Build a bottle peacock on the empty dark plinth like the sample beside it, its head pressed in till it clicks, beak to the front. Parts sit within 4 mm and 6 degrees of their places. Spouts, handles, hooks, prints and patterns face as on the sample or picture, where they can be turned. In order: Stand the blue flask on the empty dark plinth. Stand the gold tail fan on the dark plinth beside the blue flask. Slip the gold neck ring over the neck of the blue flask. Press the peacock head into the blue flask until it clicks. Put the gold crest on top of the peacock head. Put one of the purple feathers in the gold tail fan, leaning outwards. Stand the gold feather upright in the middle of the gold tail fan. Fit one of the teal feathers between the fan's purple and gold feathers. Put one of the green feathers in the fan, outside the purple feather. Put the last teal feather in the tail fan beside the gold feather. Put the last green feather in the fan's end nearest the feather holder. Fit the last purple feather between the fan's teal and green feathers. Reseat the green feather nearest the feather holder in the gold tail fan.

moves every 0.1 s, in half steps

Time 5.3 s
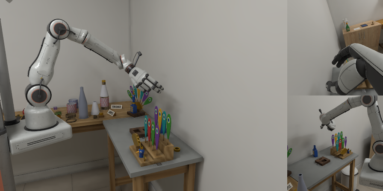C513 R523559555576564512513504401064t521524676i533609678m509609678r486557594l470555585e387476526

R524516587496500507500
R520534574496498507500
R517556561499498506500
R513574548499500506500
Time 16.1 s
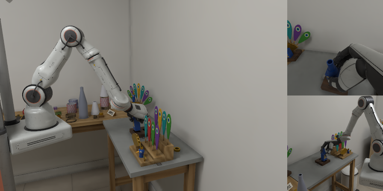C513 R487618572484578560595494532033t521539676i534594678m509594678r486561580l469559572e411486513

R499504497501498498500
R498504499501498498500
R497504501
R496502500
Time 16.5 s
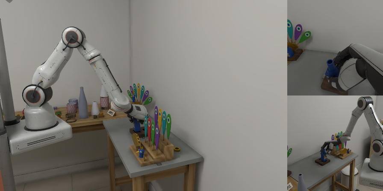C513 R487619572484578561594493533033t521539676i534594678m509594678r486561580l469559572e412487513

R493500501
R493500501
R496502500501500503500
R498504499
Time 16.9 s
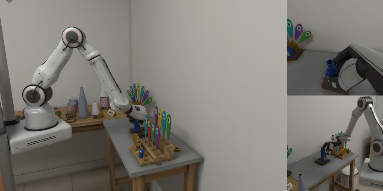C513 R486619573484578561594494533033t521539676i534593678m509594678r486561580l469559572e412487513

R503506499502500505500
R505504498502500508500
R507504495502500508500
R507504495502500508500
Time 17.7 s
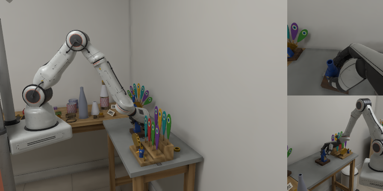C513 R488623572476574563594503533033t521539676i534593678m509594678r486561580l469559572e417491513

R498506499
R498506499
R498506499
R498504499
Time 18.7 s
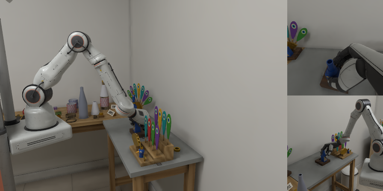C513 R488625572476574563594502533038t522537676i534595678m509596678r486561580l469559572e419492513

Rt500499500i500502500m500502500
Rt500498500i500502500m500502500
Rt500493500i499507500m500507500r500498503l501498503
Rr500496505l500498505
Rt499496500i500504500m500503500r500497509l501497508
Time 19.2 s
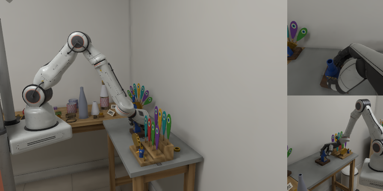C513 R488625572476574563594502533051t522531676i533602678m509603678r486558584l469557576e419492513

Rr500499506
Rr500500504l500500504
Rr500500503l500500502
Rr500500503l501500502
Rr500500503l501499503
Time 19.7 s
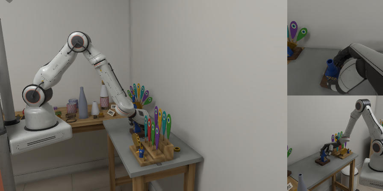C513 R488625572476574563594502533051t521530676i534602678m509602678r486557591l469556582e419492513

Rr500500503
R498496499
R498488499
R498478499
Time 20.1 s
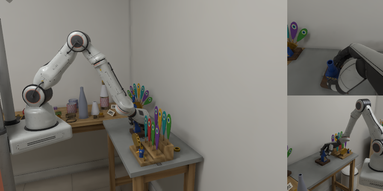C513 R488623572476574563594502533051t521530676i534602678m509602678r486557593l470555584e418492513

R498464499
R498448499
R498436499
R499428502501500498500
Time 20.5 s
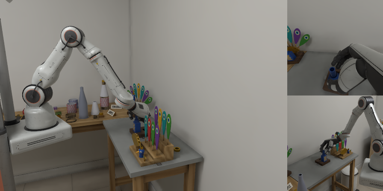C513 R488612572477574563595502532051t521530676i534602678m509602678r486557593l470555584e411486512

R500420504501498494500
R501414507501498489500
R502406508500500482500
R502404508501500478500
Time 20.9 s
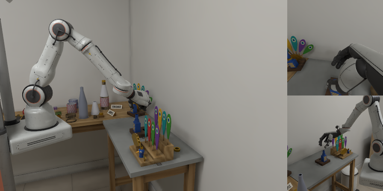C513 R490595573483576563594494532051t521530676i534602678m509602678r486557593l470555584e398478512

R506406510501500473500
R510412507499500472500
R513416505496502469500
R516424500495506468500
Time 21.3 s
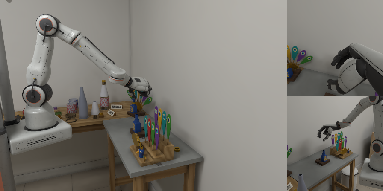C513 R494574575504579561590471532051t521530676i534602678m509602678r486557593l470555584e383473511

R516434495492508468500
R519444490487508468500
R519452485486510467500
R518464478484512471500
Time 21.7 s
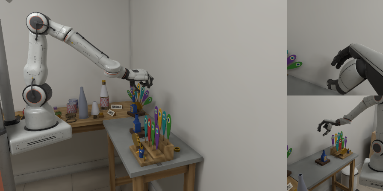C513 R499562571527582551584454529051t521530676i534602678m509602678r486557593l470555584e372471510

R517472473480514474500
R515480467477514474500
R511488463475516478500
R508496459474516481500
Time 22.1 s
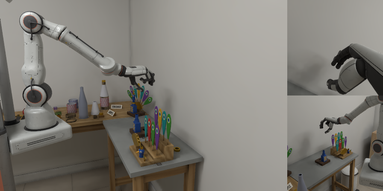C513 R503558563546582532578445529051t521530676i534602678m509602678r486557593l470555584e365470509

R505506457474514486500
R503510456473514488500
R499518454472514489500
R497520455472514492500
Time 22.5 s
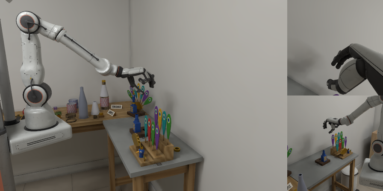C513 R504562552555583510577445532051t521530676i534602678m509602678r486557593l470555584e361470508

R492528451472516494500
R490534447468516497500
R484544444466514500500
R481548442465514502500
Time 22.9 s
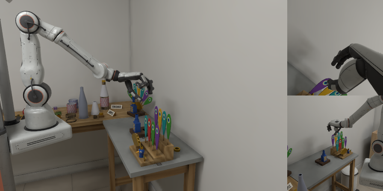C513 R501570539556581485580451536051t521530676i534602678m509602678r486557593l470555584e360470508

R476556439466516505500
R473560440465514506500
R471566444466512509500
R467574446468512513500
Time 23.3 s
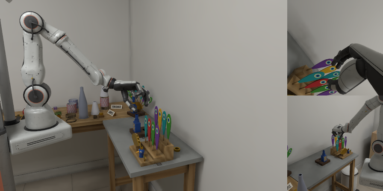C513 R494583525549578461586465538051t521530676i534602678m509602678r486557593l470555584e364470509

R468580454470510514500
R468584458473510513500
R472584463476508512500
R474584468478506511500
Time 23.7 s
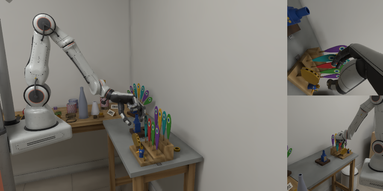C513 R487601516538573443591481537051t521530676i534602678m509602678r486557593l470555584e376472514

R481578476484504509500
R488572484489504508500
R495560493
R500546500
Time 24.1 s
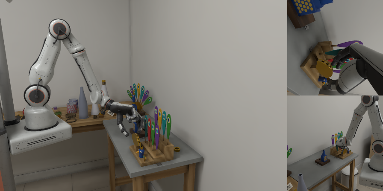C513 R485616513534570438592488536051t521530676i534602678m509602678r486557593l470555584e391477520

R502532501
R502520501500500500500
R500510500
hold
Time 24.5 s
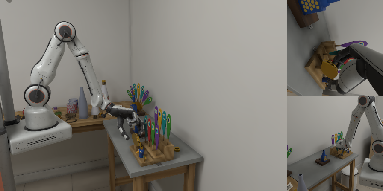C513 R485620513534570437592488536051t521530676i534602678m509602678r486557593l470555584e397480523

R498500499
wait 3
R502498501t500503500i500496500m500497500
R506498501t500505500i500495500m500495500
R508498502i500495500m500495500
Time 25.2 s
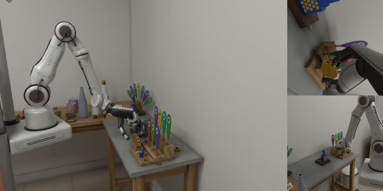C513 R485620513534570438592488536047t521532676i534600678m509601678r486557593l470555584e398480523

R510498503t500504500i500495500m500495500
R509498505t500504500i500495500m500495500
R507498504i500495500m500495500
Rt500504500i500495500m500495500
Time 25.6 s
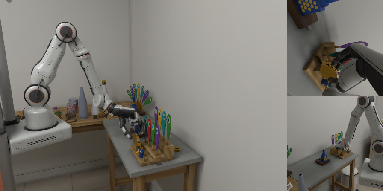C513 R488620514534570437592488536035t521537677i534594678m509594678r486557593l470555584e398480523

Rt500504500i500495500m500495500
Rt500504500i500495500m500495500
Rt500504500i500494500m500495500
Rt500504500i500494500m500495500
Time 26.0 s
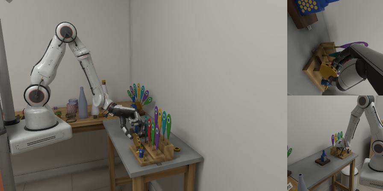C513 R488620514534570438592488536023t522542677i534587678m509587678r486557593l470555584e398480523

Rt500504500i500494500m500495500
Rt500504500i500494500m500495500
Rt500504500i500494500m500495500
Rt500505500i500494500m500495500
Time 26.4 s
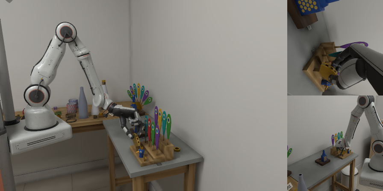C513 R488620514534570438592488536012t522547677i534579679m509581678r486557593l470555584e398480523

Rt500501500i500498500m500499500
Rt501515496i498493497m499494497r500500498l501500499
Rt503530489i496486494m499487493r500500496l501500496
Rt504541482i495481491m499482490
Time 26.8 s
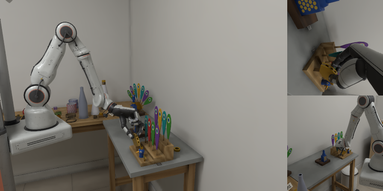C513 R488620514534570438592488536009t521548677i534578678m509579678r486557592l470555583e398480523

Rt505539483r500500496l501501496
Rt505539483i496479491m498481490r500500496l501501496
Rr500500496
Rr499501496l500501497
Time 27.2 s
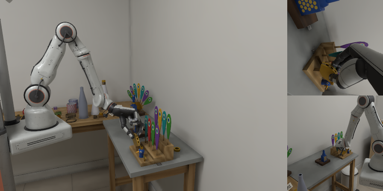C513 R488620514534570437592488536007t522550676i534578678m508579678r487557586l470557578e398480523

R498494499r499501496l500501497
R498488499
R498478499r500501497l500501497
R500468500
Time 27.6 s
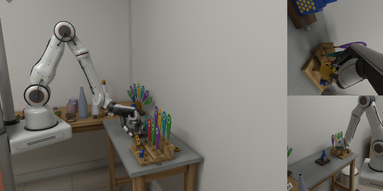C513 R488618514534570438592488536007t522550676i535578678m508579678r486558582l470558574e396479522

R500454500
R497446501r499502498l500501499
R497432505
R496422512498500499500
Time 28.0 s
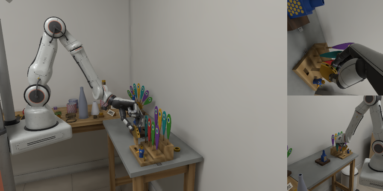C513 R488606514534570438592488536007t522550676i535578678m508579678r486560580l469559573e385474518

R495412518
R495406522498502499500
R500406530498502499500
R505410541498500499500
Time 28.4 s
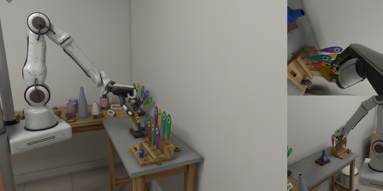C513 R487586520535569437592487536007t522550676i535578678m508579678r485560580l469559572e368470512

R508420554498500499500
R511430565
R514448576498502499500
R517468584
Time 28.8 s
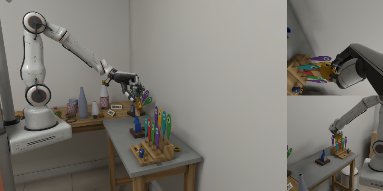C513 R490571533535568436592487536007t522550676i535578678m508579678r485560580l469559572e366470512

R516490590
R516510590500498500500
R514530589499498502500i494478490r500501499
R512546584501498503500
